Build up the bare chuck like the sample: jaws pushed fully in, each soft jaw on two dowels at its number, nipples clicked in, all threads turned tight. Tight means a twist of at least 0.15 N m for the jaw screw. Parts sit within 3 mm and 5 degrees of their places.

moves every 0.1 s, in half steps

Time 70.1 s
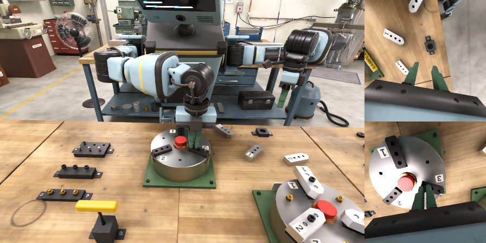C532 R510596364499600500600501498007e443544402 L592580405499600500553501585034e645546458

hold
hold
R500500500500502500510
hold
hold
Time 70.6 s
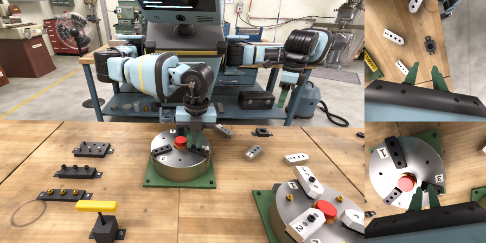C532 R510596364499600500600501497016e443544402 L592580405499600500553501585034e644546458

hold
R500492500
R500480500
R484470502500498500507
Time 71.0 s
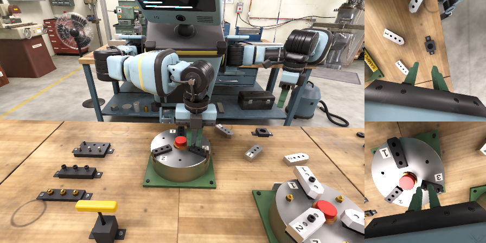C532 R510593365499600500600501497018e443543403 L592580405499600500553501585034e644546458

R454468508e453478504
R421480513e418484509
R396502520e393498513
R382512522e384508522
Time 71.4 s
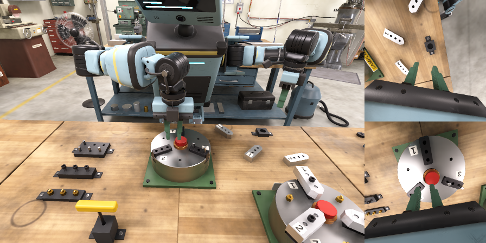C532 R491591368499600500600501498024e426541404 L592580405499600500553501585034e645547458

R380516524e385512530
R380518524e390510539
R380518524
R380516524
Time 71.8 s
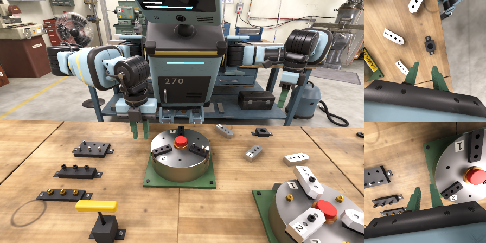C532 R464595373499600500600501498024e402543413 L592580405499600500553501585034e645546458

R378518523
R378516523e412512566
R380516524e419510572
R392524521e434516566
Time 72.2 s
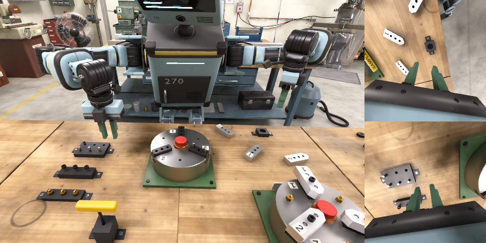C532 R437598378500600500600500498024e382547427 L592580405499600500553501584034e645547458

R411540518e450524556
R440546512e466522540
R473540504e485512518
R492528501
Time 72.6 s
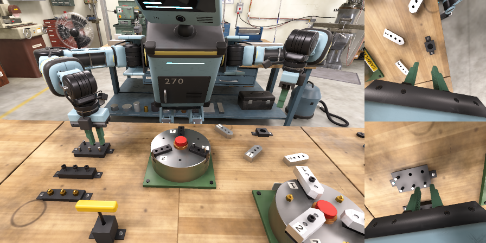C532 R427607380500600501600500498024e374551436 L592580405499600500553501585034e644547458

hold
hold
hold
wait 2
R500512500
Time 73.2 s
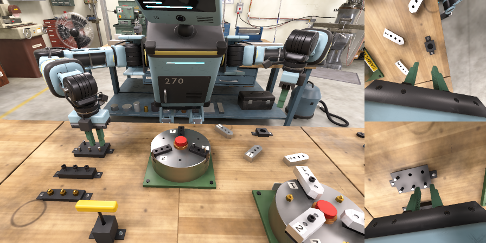C532 R427608380499600501600501498024e374551436 L592580405499600500553501585034e644546458

R500524500
R500530500
R500528500
R500516500500502500500
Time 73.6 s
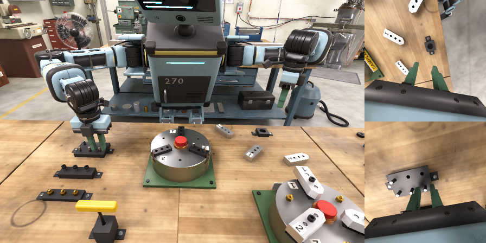C532 R427614380499600501600501498024e374553436 L592580405499600500553501585034e644546458

hold
hold
R500500500500500500476
hold
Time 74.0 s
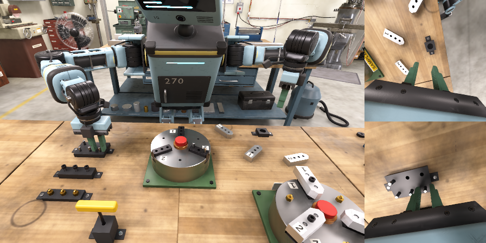C532 R427614380499600501600501497017e374554436 L592580405499600500553501585034e644546458

hold
hold
hold
hold
R500486500
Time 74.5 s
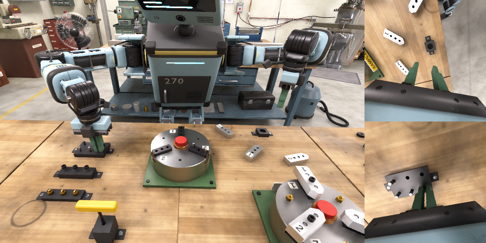C532 R427614380499600501600501497007e374554436 L592580405499600500553501585034e644546458

R502466500
R510440497
R525424491
R564436477e539468455
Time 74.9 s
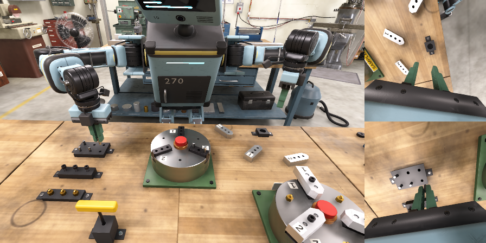C532 R431600379499600500600501497007e375550434 L592580405499600500553501585034e644546458

R600460463e569472427
R617474458e582478423
R619476456e589480428
R617474458
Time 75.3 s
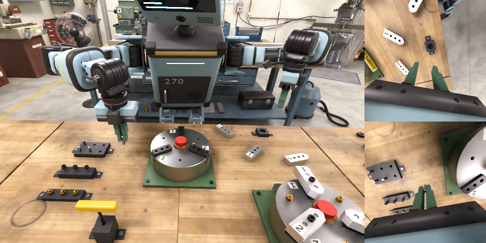C532 R456594369499600501600502497007e393544418 L592580405499600500553500585034e644547458

R615472459
R606476462
R594484467
R562500478
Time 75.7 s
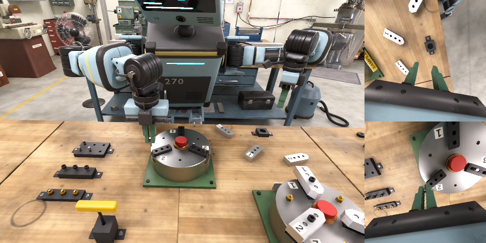C532 R477590362498600501600502497007e415542407 L592580405499600500553501585034e644547458

R530514488e527500492
R509512495
hold
hold
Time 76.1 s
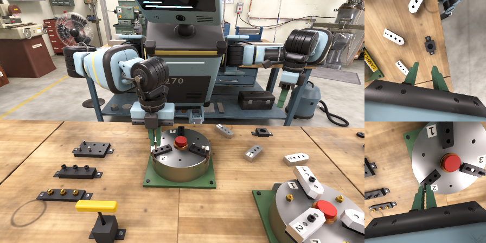C532 R481592361499600500600501497007e419542406 L592580405499600500553501584034e644546458

hold
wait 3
R500504500500498500500
R500508500
R500510500
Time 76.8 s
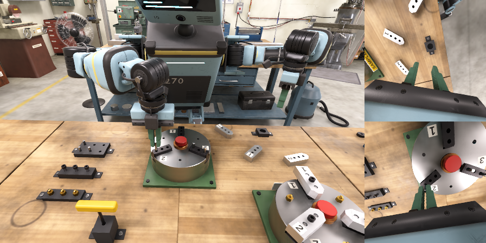C532 R481592361499600500600501498007e418542406 L592580405499600500553501585034e645546458

R500512500
R500518500
R500518500
R500512500
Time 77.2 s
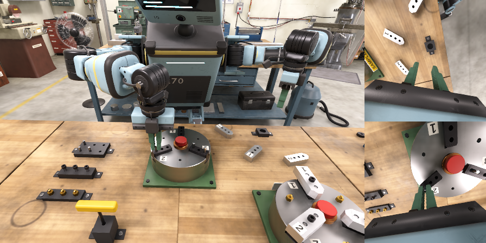C532 R481596361499600500600501498007e418544406 L592580405499600500553501585034e645546458

hold
hold
R500500500500500500510
hold
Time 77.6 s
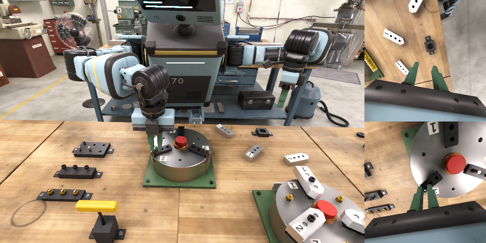C532 R481596361499600500600501498017e418544406 L592580405499600500553501585034e645546458

hold
hold
R500498500
R500488500
R496476501500500500507
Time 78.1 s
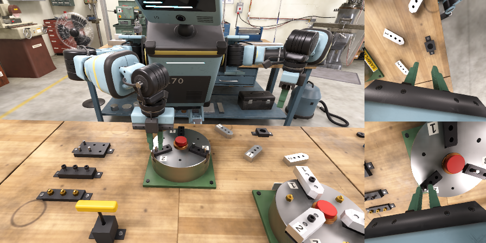C532 R481594361499600500600501498017e418544406 L592580405499600500553501585034e645546458

R479470509
R455472518
R427490528e425494530
R404512537e405504541
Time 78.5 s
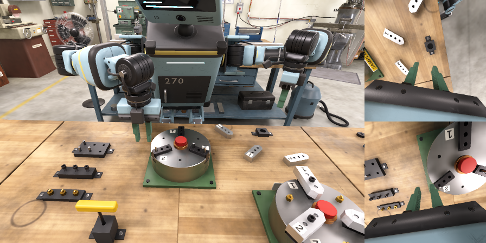C532 R468591366499600500600501498024e409542410 L592580405499600500553501584034e645546458

R395522542e402512551
R397522542500500500500
R397520542
R395522542
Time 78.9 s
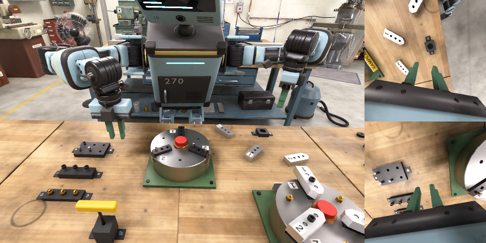C532 R445596375499600500600501498024e388545422 L592580405499600500553501585034e645547458

R395522542
R395522544e428512581
R395520544
R399520540
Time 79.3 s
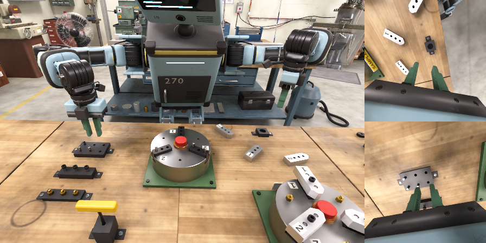C532 R422600384500600500600500498024e372549440 L592580405499600500553501585034e645546458

R412526536
R429530528 L500500500
R459530517
R483524506
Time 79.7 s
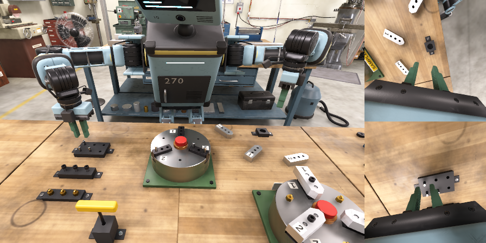C532 R409607390500600500600500498024e365552452 L592580405499600500553501585034e645546458

R496514501
R500506500
hold
hold
hold
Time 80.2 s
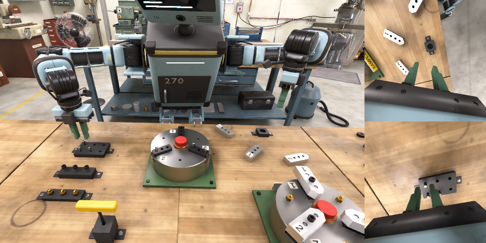C532 R409608390499600500600501498024e364553453 L592580405499600500553501585034e645546458

R500512498
R500524498
R500528500
R500526502
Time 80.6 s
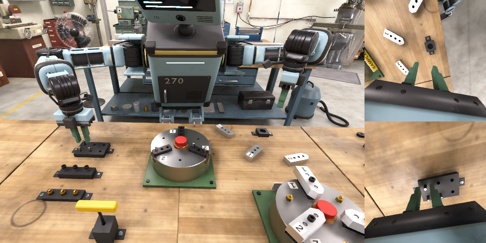C532 R409613390499600500600501498024e365554453 L592580405499600500553501585034e645546458

R502516500
R500506500
hold
R500500500500502500476
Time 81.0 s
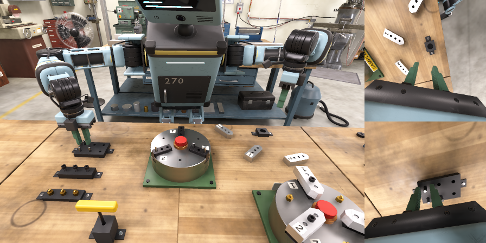C532 R409614390500600500600501498023e365555453 L592580405499600500553501585034e645546458

hold
hold
hold
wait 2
R500486500
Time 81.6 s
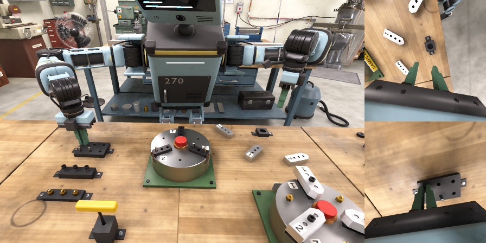C532 R409614390500600500600500497007e365555452 L592580405499600500553501585034e645546458

R502468500
R508442499e503478492
R523424493
R561440480
